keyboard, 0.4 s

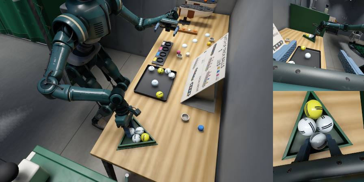R -29 763 411, 27 90 -33, -32 -24 -92, 41. L 176 545 977, -38 7 -92, -93 -3 37, 110. Base. Camera 794, 0 75 67, 100 0 0

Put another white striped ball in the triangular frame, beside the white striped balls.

R> f1 s1 z15
